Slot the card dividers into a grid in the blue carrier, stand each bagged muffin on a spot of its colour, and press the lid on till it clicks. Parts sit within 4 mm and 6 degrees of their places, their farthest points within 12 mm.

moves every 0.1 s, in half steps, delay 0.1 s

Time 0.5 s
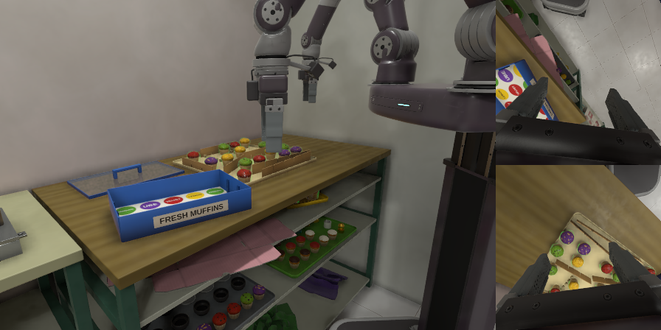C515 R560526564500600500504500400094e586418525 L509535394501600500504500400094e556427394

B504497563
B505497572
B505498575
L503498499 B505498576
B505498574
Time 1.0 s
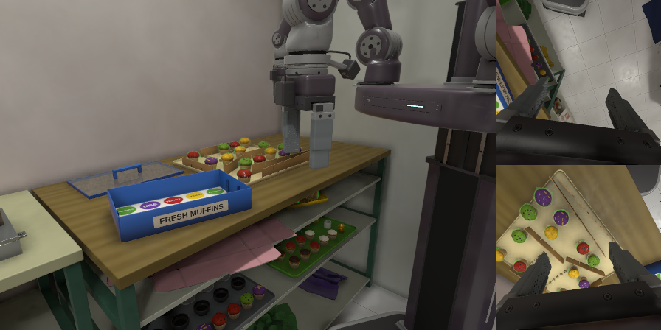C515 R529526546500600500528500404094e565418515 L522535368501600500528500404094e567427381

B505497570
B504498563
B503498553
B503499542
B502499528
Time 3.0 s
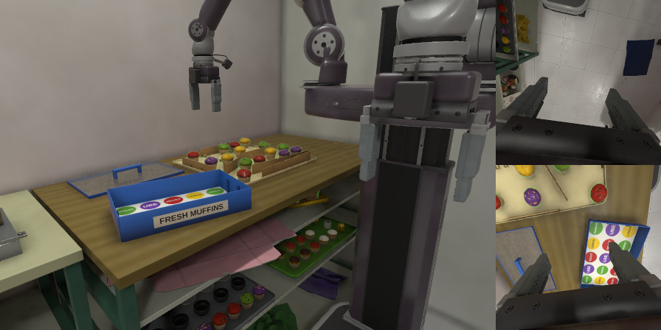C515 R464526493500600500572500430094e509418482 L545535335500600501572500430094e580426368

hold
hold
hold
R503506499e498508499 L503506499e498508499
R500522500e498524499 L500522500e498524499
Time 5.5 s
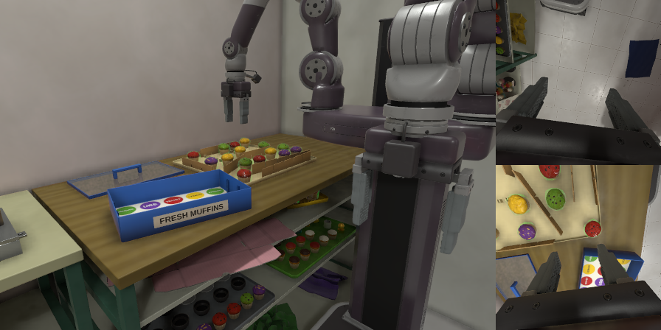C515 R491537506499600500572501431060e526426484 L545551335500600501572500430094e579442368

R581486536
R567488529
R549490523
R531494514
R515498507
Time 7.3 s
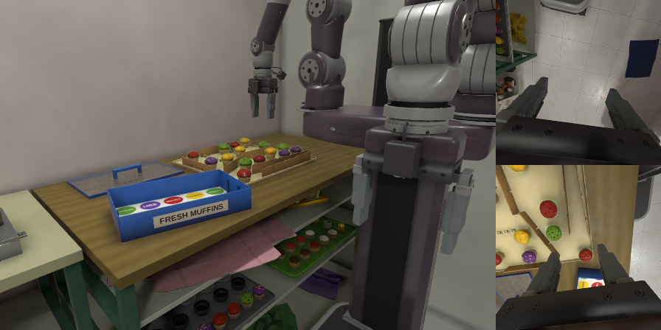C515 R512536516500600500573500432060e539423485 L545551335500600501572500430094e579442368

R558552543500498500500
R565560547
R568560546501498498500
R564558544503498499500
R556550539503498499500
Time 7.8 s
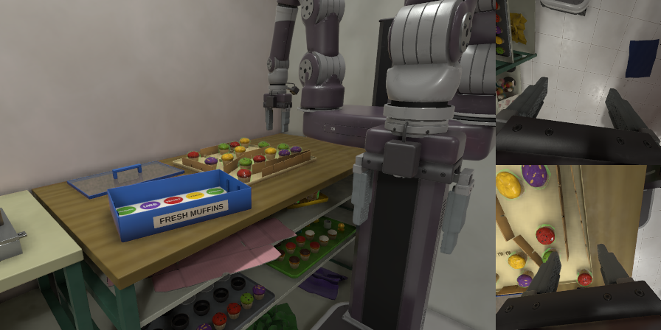C515 R527551527500600499574499433060e538430501 L545551335500600501572500430094e579442368

R547542531
R535530524501498498500
R525520517
R515510509
hold
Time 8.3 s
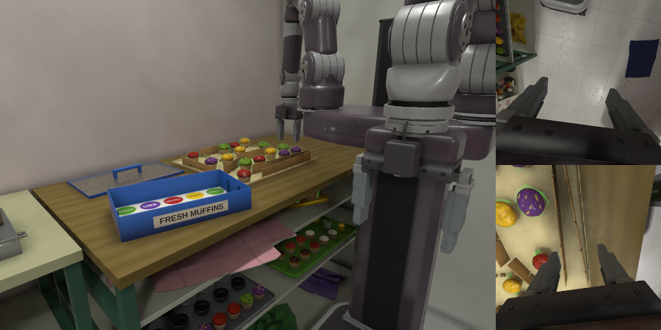C515 R538561534500600499575500434060e542438514 L545551335500600501572500430094e579442368

hold
hold
hold
R500518500500500500460
R501538498
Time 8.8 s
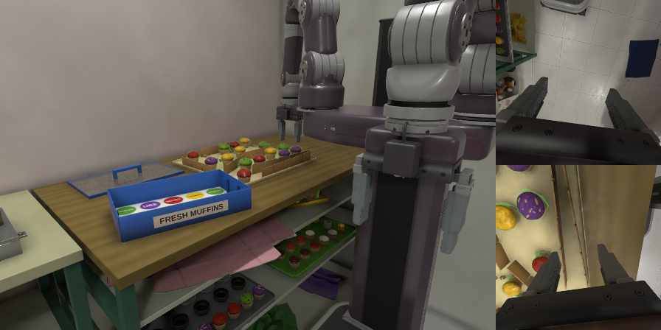C515 R538561535500600500575500434060e542438514 L545551335500600501572500430094e579442368

R501554498
R501562498
R501562498502500501500
R501554498
R501542498e493540531
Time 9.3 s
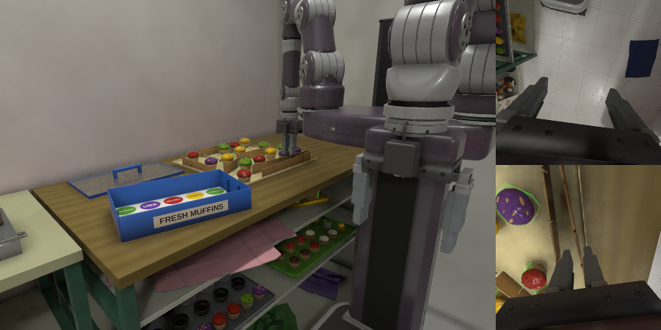C515 R538575535500600499575499434020e540450524 L545551336500600501572500430094e579442368

R501530498e494530525
R500524500e496524521
R501522498e497522517
R501512498e498512511 Le500502500
hold
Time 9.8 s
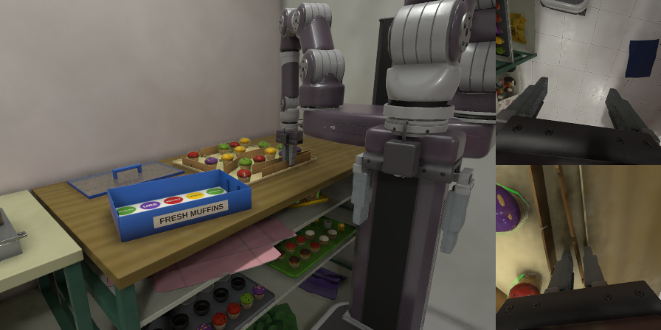C515 R538584535500600500575500434020e539458531 L545551335500600501572500430094e579442368

hold
hold
hold
R501498498500500500480
hold
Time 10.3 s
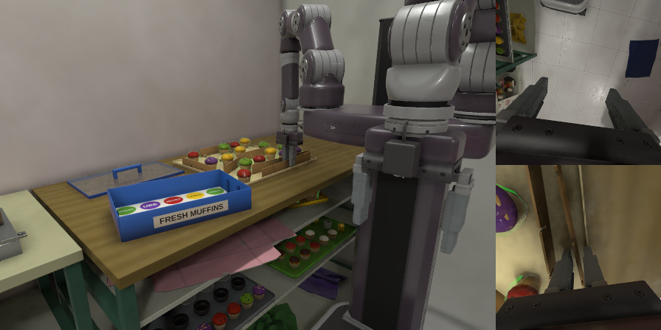C515 R538585534500600500575500434020e539458531 L545551335500600501572500430094e579442368

hold
hold
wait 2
R502478501
R502456501
R502434501
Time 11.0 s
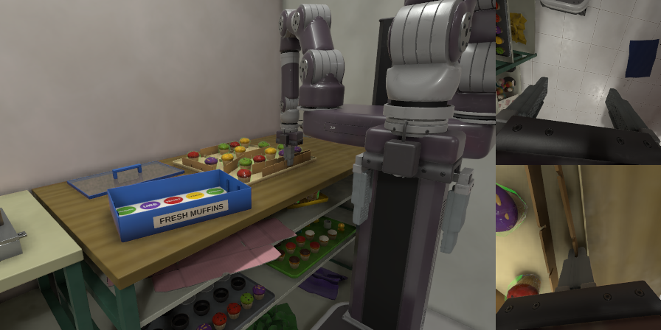C515 R538583534500600500575500434002e539457530 L545551336500600500572500430094e579442368

R499420495
R481422477
R463436454500502500500
R439462428
R422486408497504501500e439486428 Le498500499
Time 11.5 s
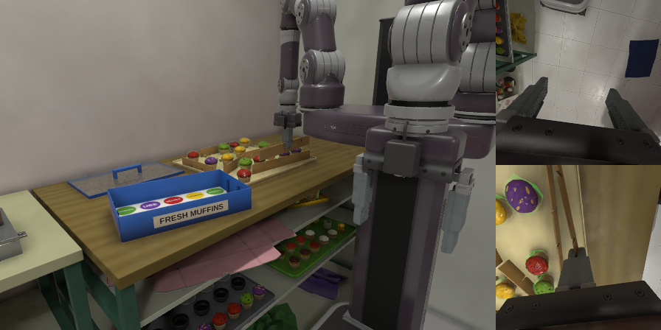C515 R534565530500600501575501434002e538440517 L545551335500600500572500430094e579442368

R414498399497504501500e438500413 Le498498499
R413496397498504499500e447502402 Le498498499
R413494397500504500500e456502396 Le497498498
R415496401499504502500e459504407
R414498396499504502500e446504423
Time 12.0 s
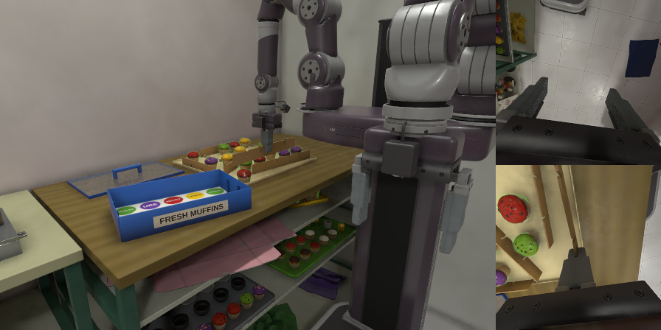C515 R512564505500600501572500431002e522439496 L545551335500600500572500430094e579442368

R411498396497504501500e449506422
R413498397497506501500
R415500394
R415500394496504502500
R415500394496504502500
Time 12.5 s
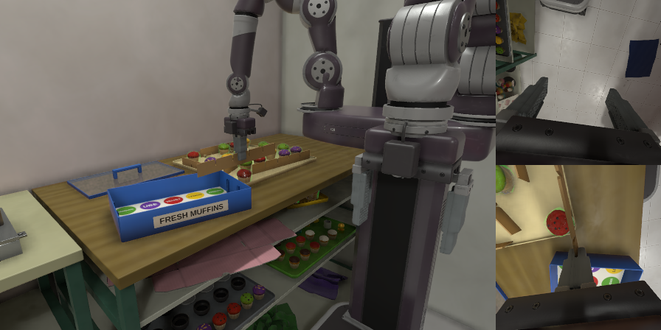C515 R489564479501600501570501428002e509440476 L545551335500600500572500430094e579442368

R414500396497504501500
R413500397497504501500
R418500403
R426500410498504503500
R438504425
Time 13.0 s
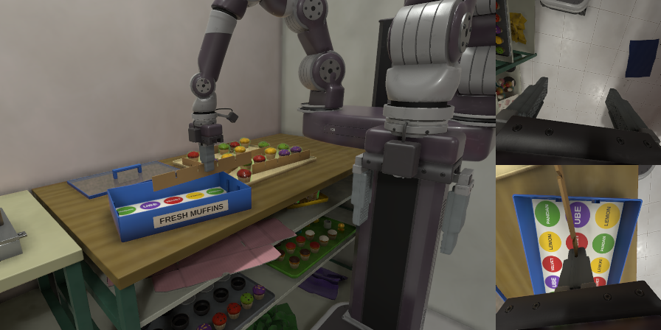C515 R467564452501600501567500426002e500446460 L545551335500600500572500430094e579441368

R451508438497502501500
R464512455497502501500
R476514471
R489510484
hold
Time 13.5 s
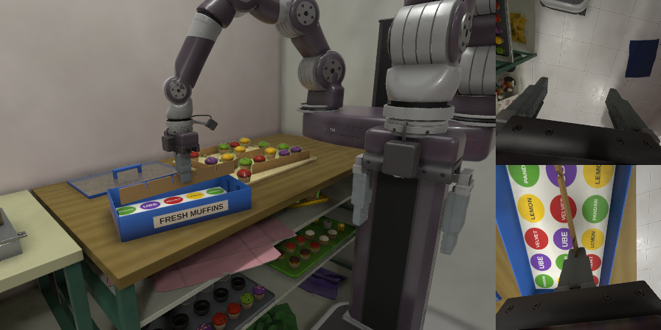C515 R454566438500600500566500425002e494454451 L545551335500600501572500430094e579441368

hold
hold
R501504503
R499510502502502501500
R499514502
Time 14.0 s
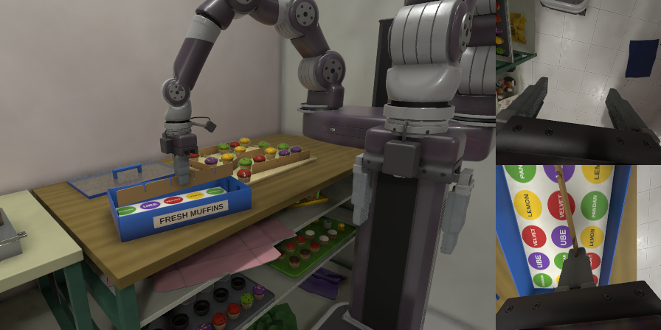C515 R454567437500600500566500425002e493455451 L545551335500600501572500430094e579441368

R502514501499504502500
R503512502499512502500
R503508502500520500500
R503506499500524500500
R501506498500522500500
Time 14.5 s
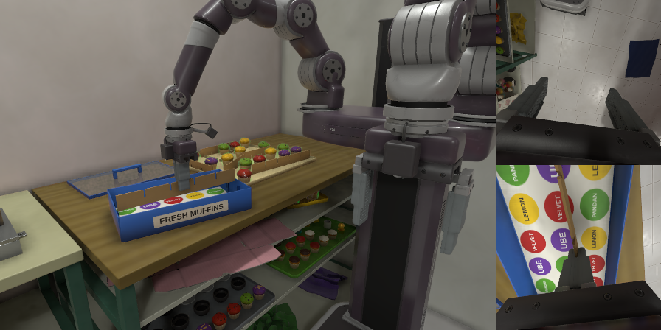C515 R454571437499600500559501419002e492457451 L545551335500600501572500430094e579441368

R500504500500514500500
R502500501
hold
hold
R502506501
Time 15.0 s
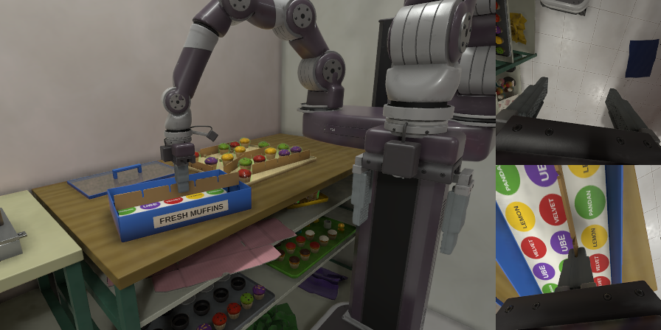C515 R453572437499600500550500413002e491458450 L545551335500600501572500430094e579441368

R502514501
R503520499
R503520499
R502526501
R502530501
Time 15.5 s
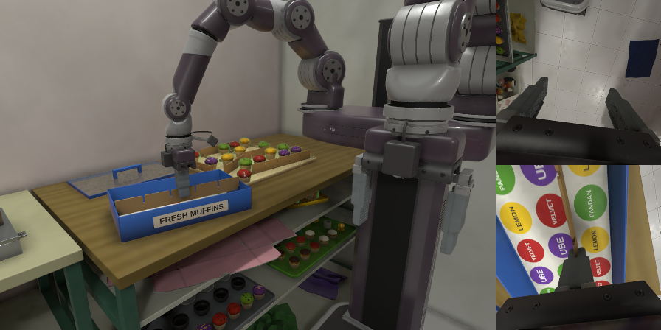C515 R453577437500600500550500413002e490461450 L545551335500600501572500430094e579441368

R502530501
R502526501
R502518501
R502510501
R504504500
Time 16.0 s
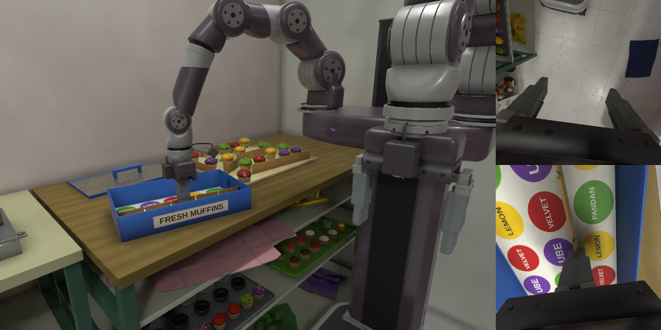C515 R453584437499600500550500413002e487467449 L545551335500600501572500430094e579441368

hold
hold
R502500501
R502500501500500500540
R502500501500500500540
R502500501500500500540
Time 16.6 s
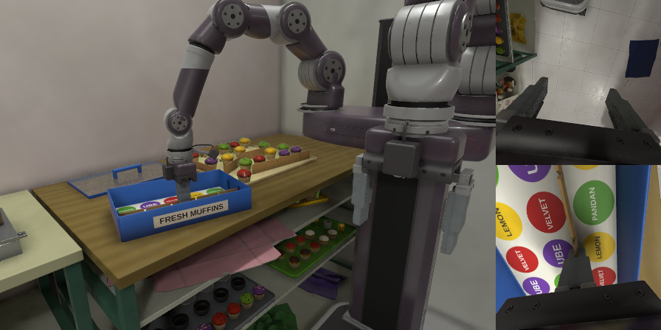C515 R453585437499600500550500413002e487468449 L545551335500600501572500430094e579441368

R502498501500500500529
hold
hold
R503494499
R500478500
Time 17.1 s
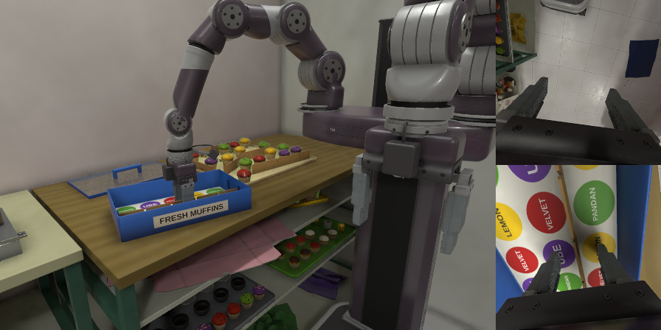C515 R453585437499600500550500413060e487468449 L545551335500600501572500430094e579441368

R502458501
R507438507
R516428519500498500500
R538438549500496500500
R558458578500494500500
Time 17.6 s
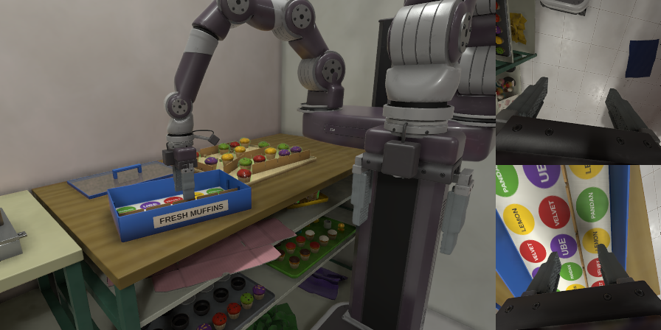C515 R455573439499600500550500414060e491458451 L545551335500600501572500430094e579441368

R573476596501492498500
R579486605501490498500
R581490606501490498500
R583490607501492498500
R581490606501492498500
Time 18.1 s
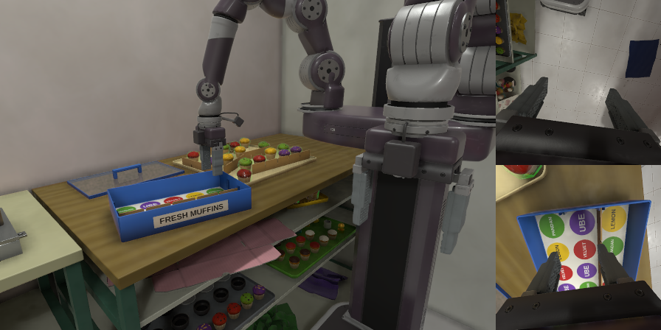C515 R473567463499600499557500418060e501446466 L545551335500600501572500430094e579442368

R581492608501490498500
R583492607501490498500
R581492606503490499500
R581492608503492499500
R583492609503492499500
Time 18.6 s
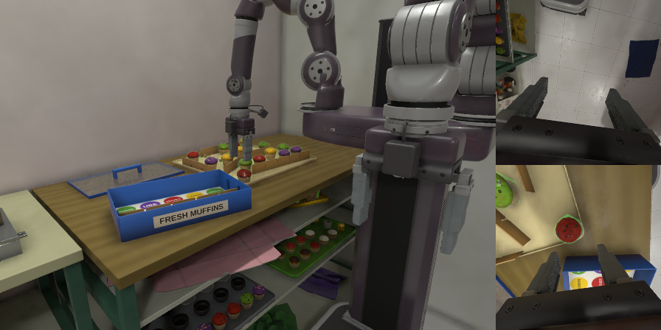C515 R493565491499600499563500423060e512441485 L545551335500600501572500430094e579442367

R584492608503490499500
R584492608504490498500
R583492609502490497500
R581492606501490498500
R577492601503492499500
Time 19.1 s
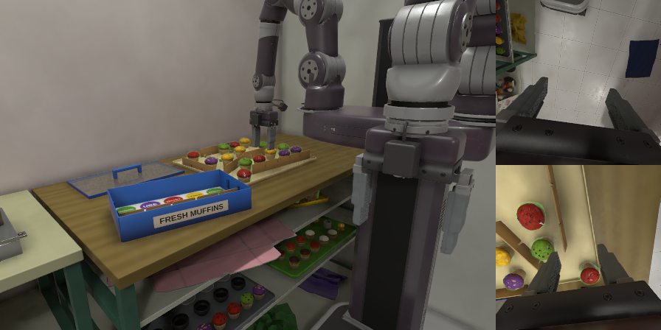C515 R514563518499600499570500428060e527439503 L545551335500600501572500430094e579442367

R571494590504494498500
R560494579504494498500
R550496563502494497500
R538496549501496498500
R528496536501496498500
